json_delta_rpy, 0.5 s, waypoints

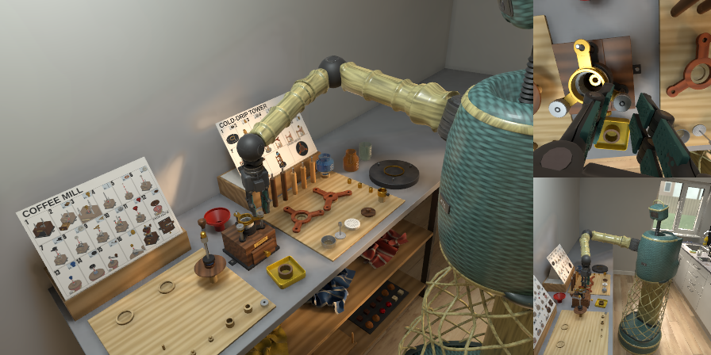R 696 -279 181, 0 -1 -100, -94 -34 0, 33. Base. Camera 585 813 968, 6 -85 -52, -99 0 -11

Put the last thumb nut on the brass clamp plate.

{"arm": {"position": {"x": -0.4, "y": 93.4, "z": 24.1}, "rotation": {"roll": -0.2, "pitch": 0.0, "yaw": 29.8}}}
